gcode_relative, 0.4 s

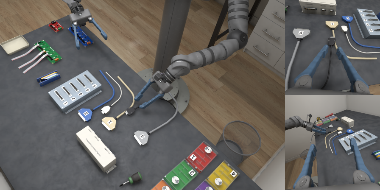R 431 -403 160, 78 54 -32, 54 -83 -9, 124. L 659 -136 41, 45 -62 -64, -80 -60 0, 32. Camera 1351 -134 1073, -58 0 -82, -11 99 8

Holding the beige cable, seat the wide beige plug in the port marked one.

T2 G91 G1 X-0.5 Y-0.1 Z-17.0 A0.0 B0.0 C-0.2 S21.6
